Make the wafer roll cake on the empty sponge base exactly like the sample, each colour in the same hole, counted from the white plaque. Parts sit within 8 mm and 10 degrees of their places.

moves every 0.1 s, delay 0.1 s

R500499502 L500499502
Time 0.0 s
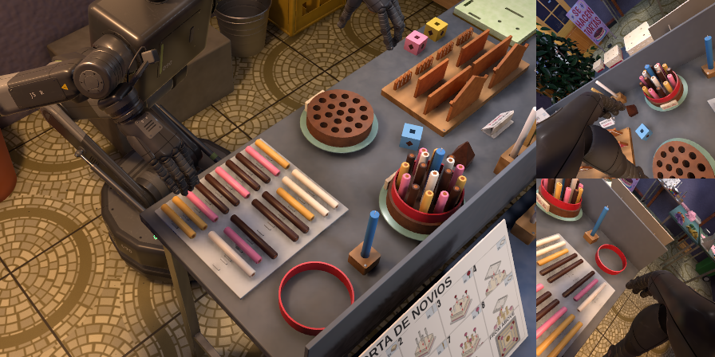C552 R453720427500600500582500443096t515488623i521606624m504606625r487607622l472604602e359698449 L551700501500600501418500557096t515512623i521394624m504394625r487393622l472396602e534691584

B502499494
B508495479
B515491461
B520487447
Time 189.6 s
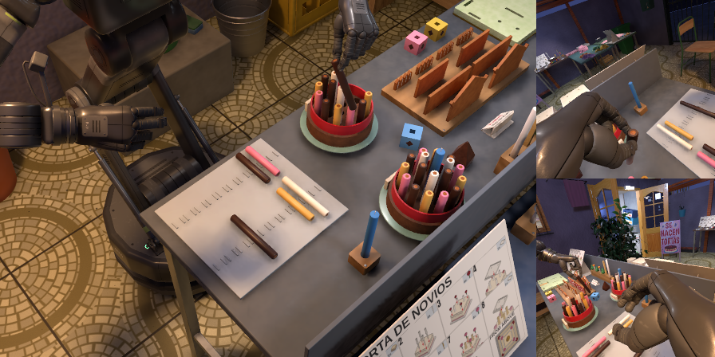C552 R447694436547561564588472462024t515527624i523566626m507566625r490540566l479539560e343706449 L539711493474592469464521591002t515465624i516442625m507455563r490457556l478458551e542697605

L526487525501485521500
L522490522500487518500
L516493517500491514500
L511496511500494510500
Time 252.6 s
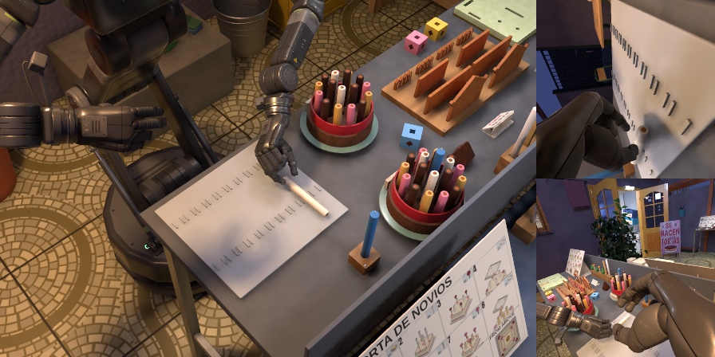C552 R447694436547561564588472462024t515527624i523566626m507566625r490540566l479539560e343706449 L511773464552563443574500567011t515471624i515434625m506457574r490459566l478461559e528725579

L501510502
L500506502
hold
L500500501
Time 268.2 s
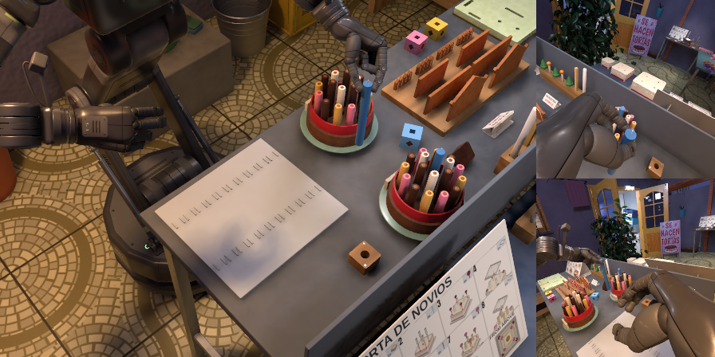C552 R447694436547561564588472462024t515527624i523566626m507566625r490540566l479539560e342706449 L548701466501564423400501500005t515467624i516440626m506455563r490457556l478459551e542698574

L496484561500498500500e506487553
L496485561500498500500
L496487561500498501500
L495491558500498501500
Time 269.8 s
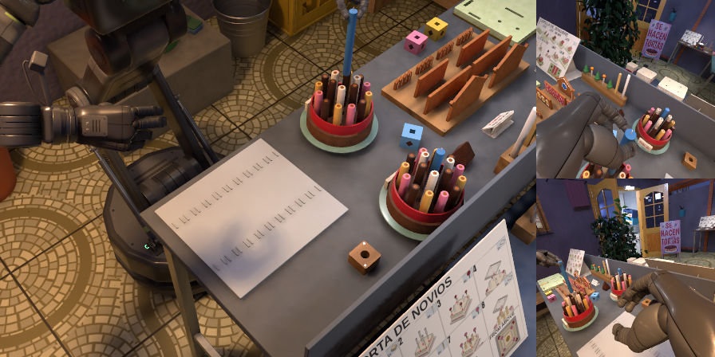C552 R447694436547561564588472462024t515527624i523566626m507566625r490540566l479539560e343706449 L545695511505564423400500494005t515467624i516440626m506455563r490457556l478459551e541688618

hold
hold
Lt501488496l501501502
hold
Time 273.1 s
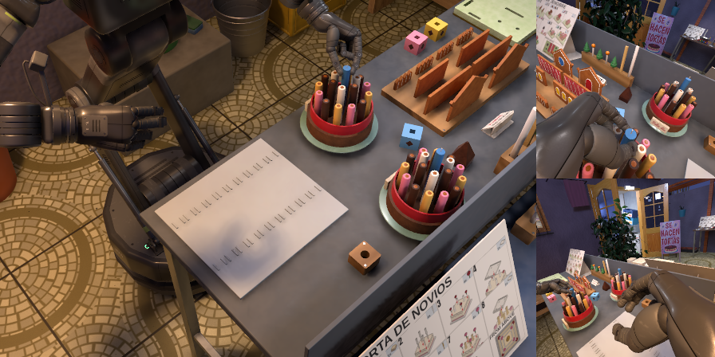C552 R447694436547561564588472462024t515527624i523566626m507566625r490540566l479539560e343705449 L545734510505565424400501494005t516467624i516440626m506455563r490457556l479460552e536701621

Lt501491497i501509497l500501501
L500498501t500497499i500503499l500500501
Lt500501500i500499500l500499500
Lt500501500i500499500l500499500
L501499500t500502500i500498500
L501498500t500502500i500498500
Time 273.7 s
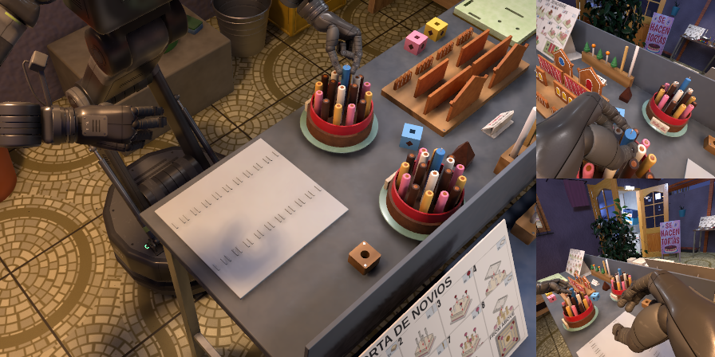C552 R447694436547561564588472462024t515527624i523566626m507566625r490540566l479539560e343705449 L545734510505565424400501494007t515469624i515438626m506455563r490457556l478460553e536701622

L500491500t501505500i500494500m500500502r500501501l501500501
L500483500t500509500i500490500r500500503l501500502
L502475503m500501507r500501504
L504471507m500500506r501503505l501501505
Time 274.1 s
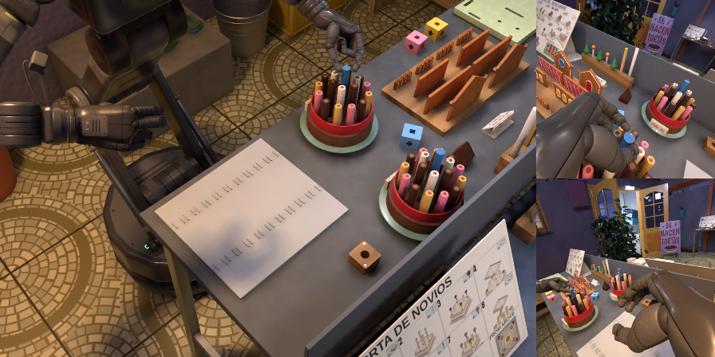C552 R447694436547561564588472462024t515527624i523566626m507566625r490540566l479539560e343705449 L545731510506565424400501494015t516474624i515432626m506455564r490458557l478460553e536700621

L512471518m500500506r501503504
L519473529m500500505r500502504l500501504
L526475539m500501504l500500502
L528476543r500500502
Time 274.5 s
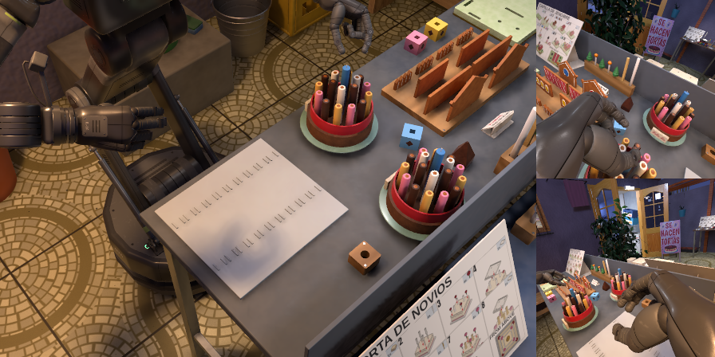C552 R447694436547561564588472462024t515527624i523566626m507566625r490540566l479539560e343705449 L549720516506565424400501494022t515479624i515427626m506456571r490461563l479461558e535690628

L528478543
L527480540r500499501
L521484531r500499501e475465525
L515488521
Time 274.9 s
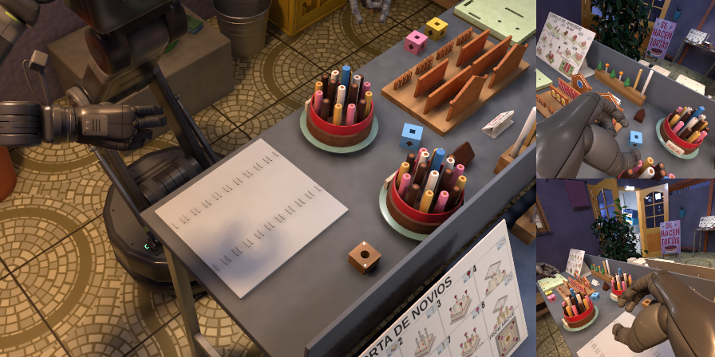C552 R447694436547561564588472462024t515527624i523566626m507566625r490540566l479539560e343706449 L560712532506565424400501494022t515479624i515427626m506457574r490460565l479461559e526670644

L508493511r500500501
L504497504
hold
hold
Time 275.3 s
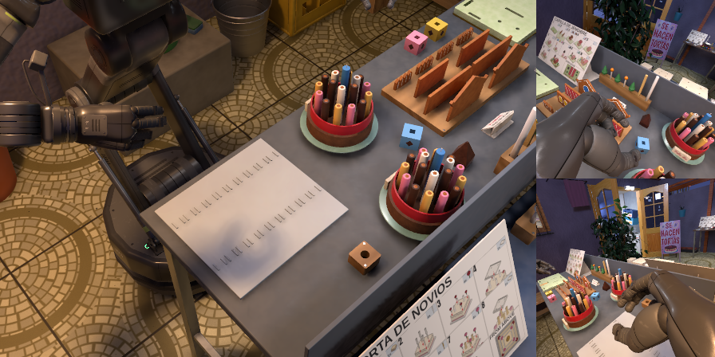C552 R447694436547561564588472462024t515527624i523566626m507566625r490540566l479539560e343706449 L564709538505565424400501494022t515479624i515427626m506457574r490460566l479461559e521664648

hold
hold
hold
L500500499
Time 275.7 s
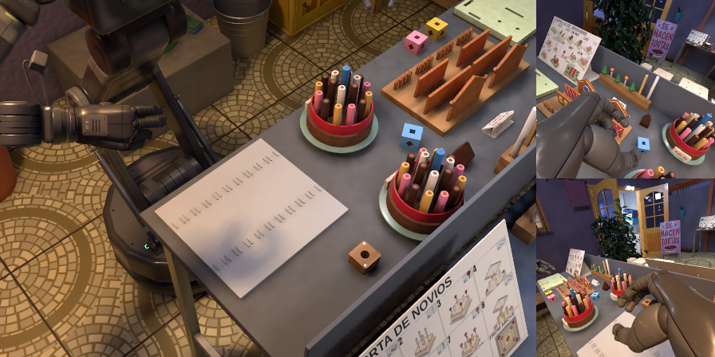C552 R447694436547561564588472462024t515527624i523566626m507566625r490540566l479539560e343706449 L564709538505565424400501494022t515479624i515427626m506457574r490460566l479461559e521664648

hold
L500500499
L500500499
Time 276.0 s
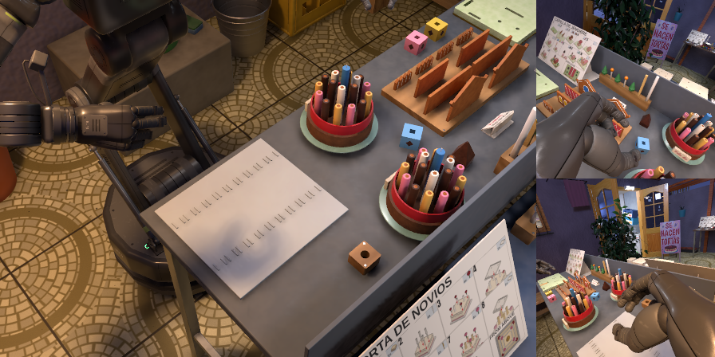C552 R447694436547561564588472462024t515527624i523566626m507566625r490540566l479539560e343706449 L564709538505565424400501494022t515479624i515427626m506457574r490460566l479461559e521664648

hold
hold
hold
hold
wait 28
done
